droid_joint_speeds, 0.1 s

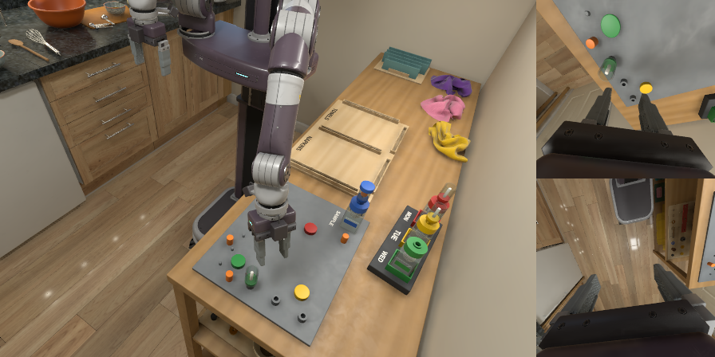R joints -13 -5 25 121 0 39 13, 326 -127 1196, 0 0 -100, 0 100 0, 94. L joints 24 59 16 65 -18 28 47, 552 442 1001, 15 23 -96, -82 57 0, 48. Torso joints 890. Base. Camera 940 590 1641, -65 -31 -69, -52 85 10

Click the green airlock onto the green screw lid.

[-0.01, -0.01, 0.00, 0.01, 0.00, 0.00, 0.01, 0.00, -0.19, 0.34, -0.12, -0.35, 0.01, 0.16, 0.15, 0.48, 0.000, 0.000, 0.000, 0.00]
